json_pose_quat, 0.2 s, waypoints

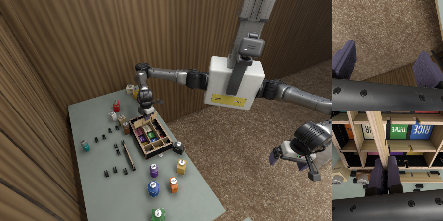R 292 -488 161, 4 -3 -100, 61 79 0, 5. L 552 192 334, 0 0 -100, 0 -100 0, 94. Camera 1001 -194 961, -70 -16 -70, -23 97 0
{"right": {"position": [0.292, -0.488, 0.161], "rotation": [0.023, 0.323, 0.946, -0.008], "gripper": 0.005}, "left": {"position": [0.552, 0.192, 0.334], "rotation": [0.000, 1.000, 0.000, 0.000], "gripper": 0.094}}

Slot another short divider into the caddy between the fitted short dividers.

{"right": {"position": [0.292, -0.485, 0.122], "rotation": [0.021, 0.399, 0.917, -0.011], "gripper": 0.000}, "left": {"position": [0.551, 0.192, 0.334]}}
